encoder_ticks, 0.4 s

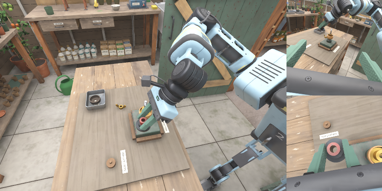R joints -10 126 50 116 -99 68 74, 556 -318 206, 58 -13 -80, -24 -97 -2, 33. L joints 68 29 -7 131 -81 69 -12, 413 92 293, 15 -99 -7, -99 -15 0, 110. Torso joints 379. Base. Camera 677 -74 604, -31 -63 -71, -90 44 1
1931,3476,2618,3373,926,2819,2885,33,2819,2376,1972,3540,1121,2828,1916,110,379,0,0,2048

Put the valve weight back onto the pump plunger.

2036,3337,2575,3421,921,2905,2831,0,2819,2377,1972,3540,1121,2828,1916,110,379,0,0,2048
